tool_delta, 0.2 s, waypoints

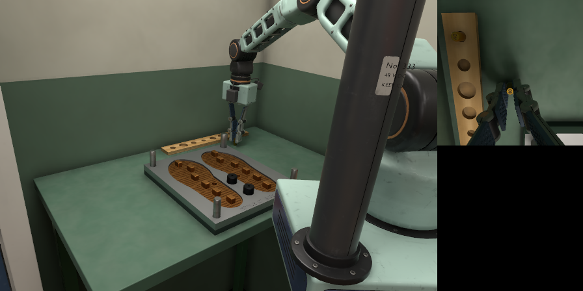R 80 399 1025, 0 100 1, 80 1 -60, 11. Base. Camera 1284, 2 39 92, 100 -5 0

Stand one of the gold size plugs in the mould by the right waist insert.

R498501489500500500489
